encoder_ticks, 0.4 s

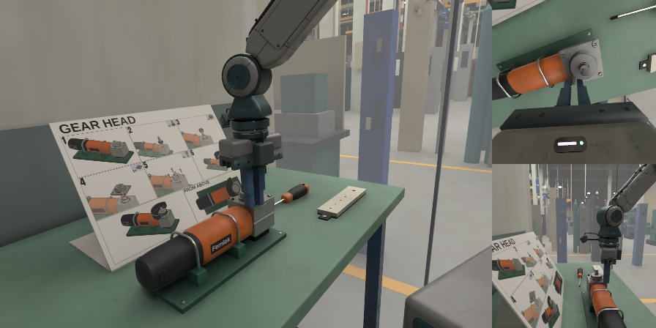R joints -29 25 6 111 -4 45 30, 447 259 104, 0 0 -100, 12 -99 0, 12. Torso joints 519. Base. Camera -12 522 313, 85 -46 -25, -49 -87 -6
1718,2328,2116,3309,2005,2556,2391,12,519,0,0,2048

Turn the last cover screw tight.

1712,2330,2110,3303,2008,2565,2412,12,519,0,0,2048
